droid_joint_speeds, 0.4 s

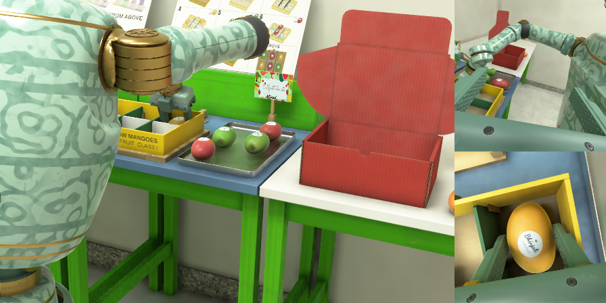R joints 108 27 -111 96 -134 78 61, 603 -125 816, 38 -4 -93, -11 -99 0, 59. L joints 31 42 22 134 -76 93 -54, 346 195 1117, 2 -100 -7, -100 -2 0, 110. Torso joints 217. Base. Camera -939 -695 1334, 91 25 -34, 28 -96 4

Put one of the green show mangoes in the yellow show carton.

[0.26, 0.14, 0.08, 0.15, 0.18, 0.17, -0.21, 0.44, 0.00, 0.00, -0.01, 0.00, 0.00, 0.00, 0.01, 0.00, 0.000, 0.000, 0.000, 0.000]
